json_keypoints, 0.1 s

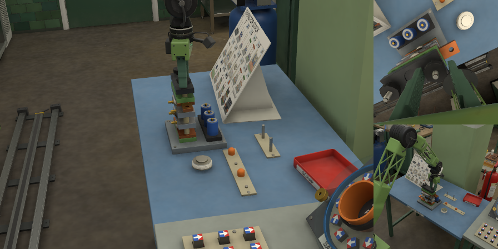R 770 -31 206, -1 0 -100, -25 -97 0, 44. Base. Camera 592 -1401 793, 11 88 -46, 99 -16 -5
{"arm": {"points": [770.6, -30.5, 326.1, 778.0, 0.2, 206.0, 762.0, -61.7, 206.2]}, "base": [0.0, 0.0, 0.000]}

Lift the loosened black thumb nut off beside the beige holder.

{"arm": {"points": [770.4, -30.5, 326.1, 787.9, -4.2, 206.0, 751.6, -56.9, 206.2]}, "base": [0.1, 0.0, 0.000]}
